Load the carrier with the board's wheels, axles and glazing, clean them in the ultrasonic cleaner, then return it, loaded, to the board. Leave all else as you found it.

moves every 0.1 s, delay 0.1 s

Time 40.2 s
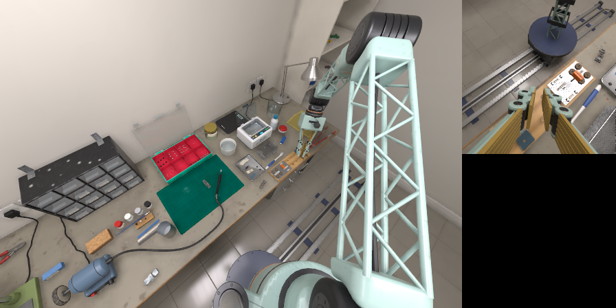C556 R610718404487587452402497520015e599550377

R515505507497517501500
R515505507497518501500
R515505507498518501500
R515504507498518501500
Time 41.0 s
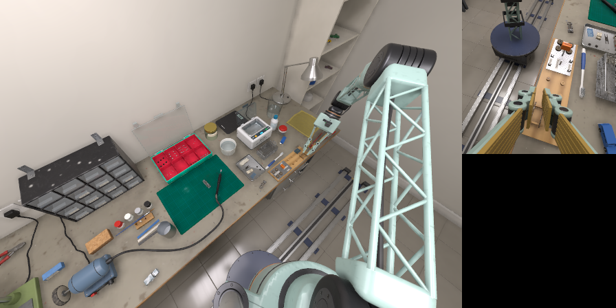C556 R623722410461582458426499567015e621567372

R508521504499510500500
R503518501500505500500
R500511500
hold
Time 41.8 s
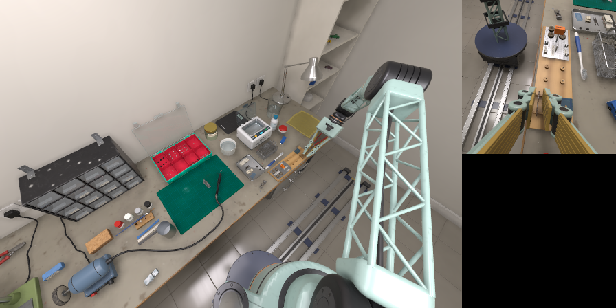C556 R626731412454581463437500578015e627577371

R500505500
R499509501
R499510501
R499509500
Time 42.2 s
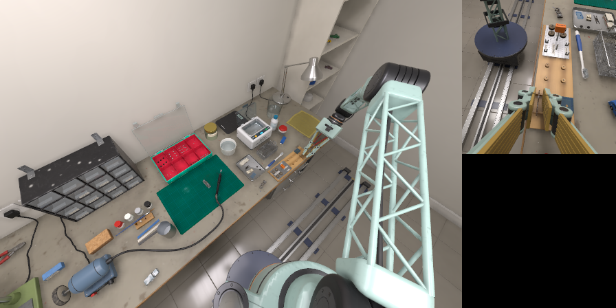C556 R626733412454581463437500578015e627579371

R500506500
R500503500
hold
R500500500500500500485
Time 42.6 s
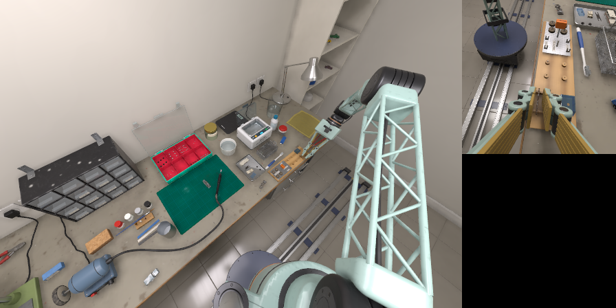C556 R626735412454581463437500578015e627582371

R500500500
hold
hold
hold
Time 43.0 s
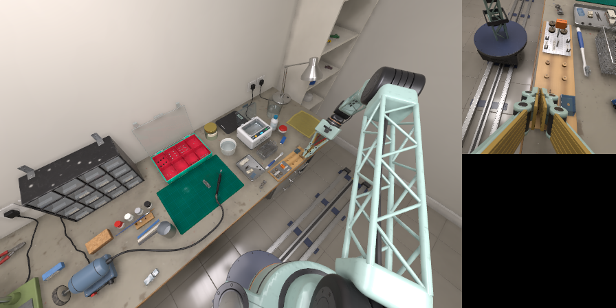C556 R626735412454581463437500578002e627582371

hold
hold
R500496500
R499490499
R495483496
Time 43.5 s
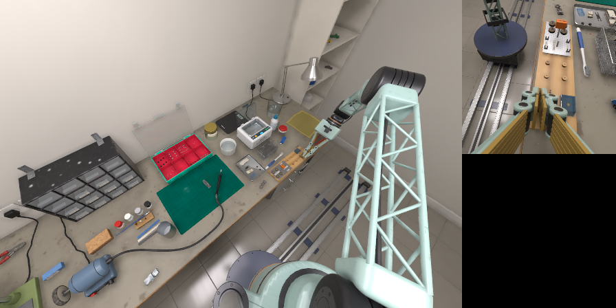C556 R626735412454581463437500578002e627581371

R488480491
R477486483
R468495476
R463500471
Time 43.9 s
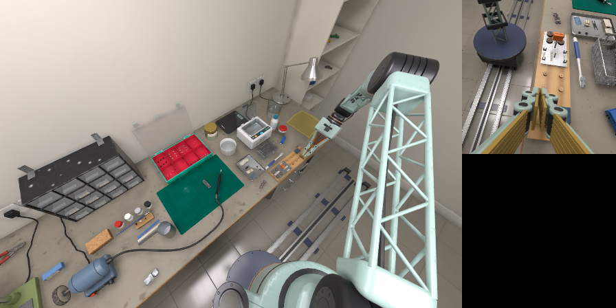C556 R620728408454581464437500578002e624569371

R462499470
R462499471
R464500472
R470502477499500501500
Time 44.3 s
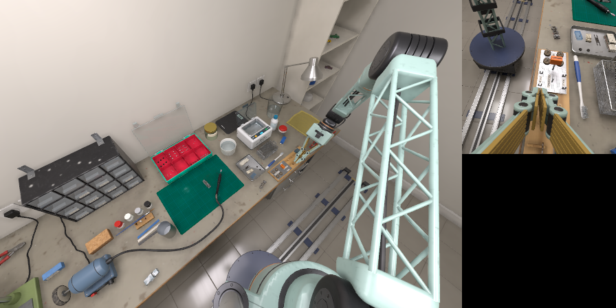C556 R604728395455582464437500578002e617557372

R477505482
R486508489
R493509494
R497506498
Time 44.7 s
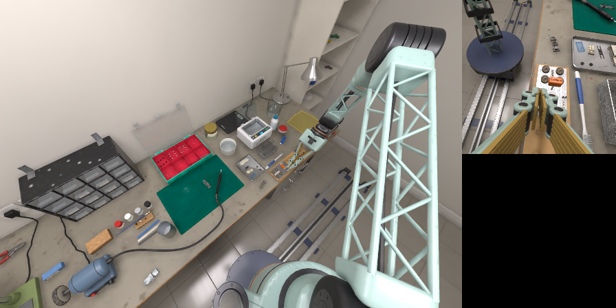C556 R593730387455581463437500578002e613554373

hold
hold
R501502500
R501504500
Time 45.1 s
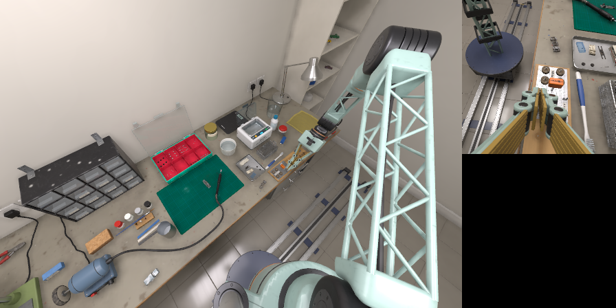C556 R592732386454581463437500578002e613556373

R500506500
R500506500
R500506500
R500504500
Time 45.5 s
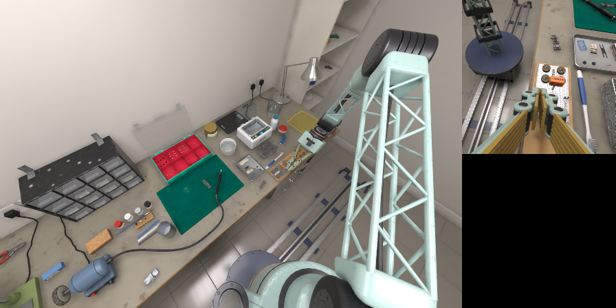C556 R593734386454581463437500578002e613558374

R500502500
hold
hold
R500500500500500500510
R500500500500500500509
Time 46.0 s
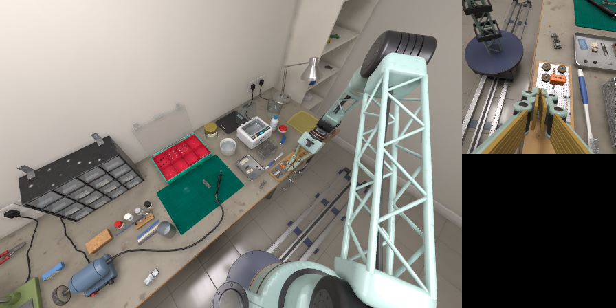C556 R593735386454581463437500578002e613559374

hold
hold
hold
hold
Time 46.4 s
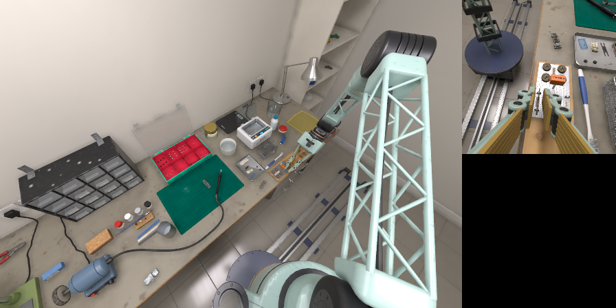C556 R593735386454581463437500578015e613559374

R500498500
R500493500
R503488503
R507485508
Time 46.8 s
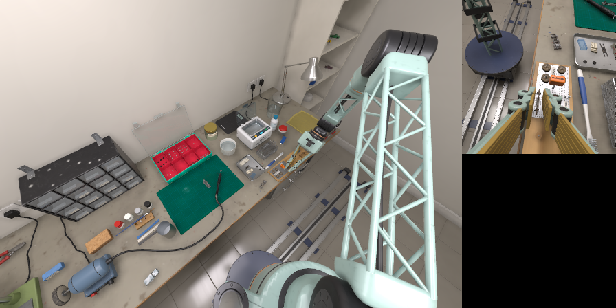C556 R593733387454581463437500578015e613556373

R514487516
R523492526
R530496533
R532498535
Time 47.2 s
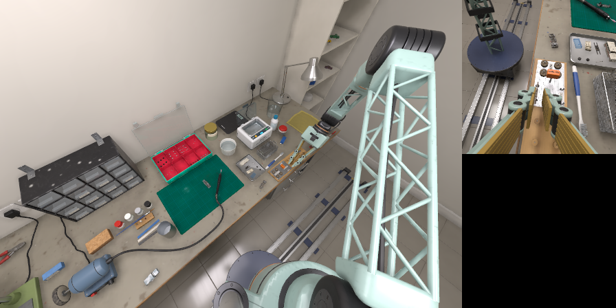C556 R599728394454581463437500578015e615556373

R531500535
R531502533
R529505529
R525507523
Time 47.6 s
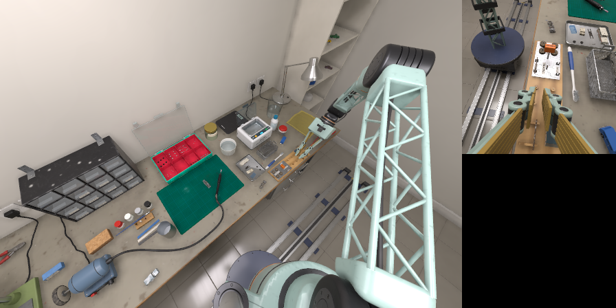C556 R613727408454580462437500577015e620568373

R519508517
R512507511
R506504506
R502502502
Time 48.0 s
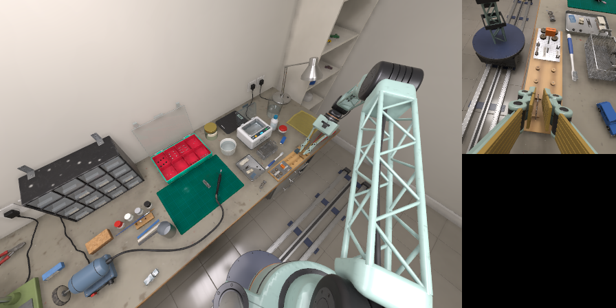C556 R622730416454580462437500578015e623579373

hold
hold
hold
hold
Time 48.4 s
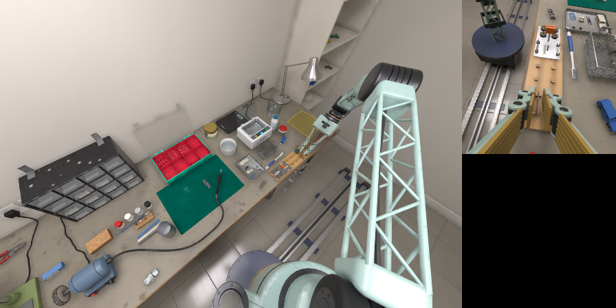C556 R622730417454581463437500578015e624579372

R500503500
R500506500
R500509500
R500510500
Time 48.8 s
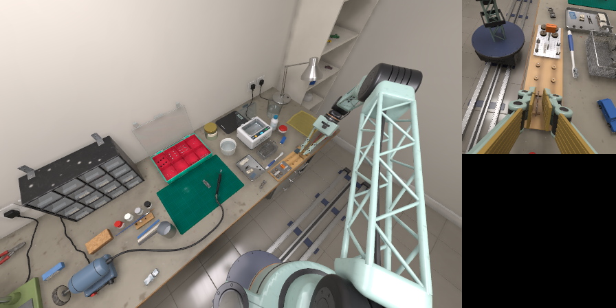C556 R622732417454581463437500578015e624580373

R500509500
R500507500
hold
hold
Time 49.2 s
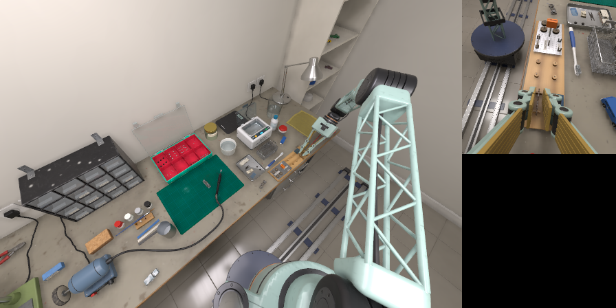C556 R622735417454581463437500578015e624584373

R501500500501499499485
R500500500
R499500500500500500500
R500500500
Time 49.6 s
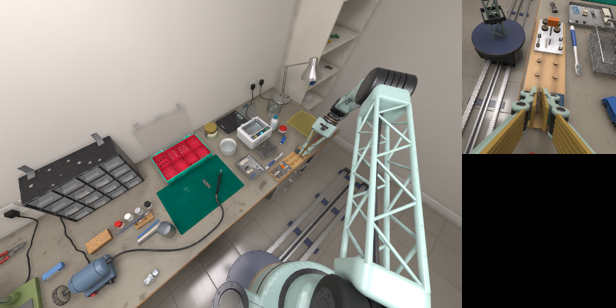C556 R622736417455581463436500577002e624584373

R500499500
R500495500
R499490499
R494484497
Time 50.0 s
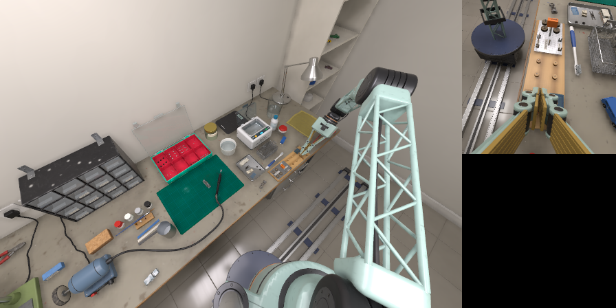C556 R622735417455581463437500577002e624583373

R485481493
R473486488
R462495483
R456500480
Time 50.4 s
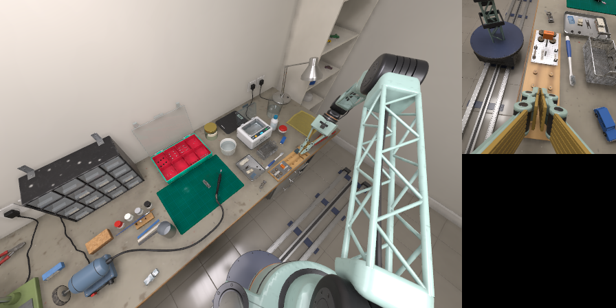C556 R616728414455582464437499578002e620571373

R455500479
R456499480
R457500481
R464502483
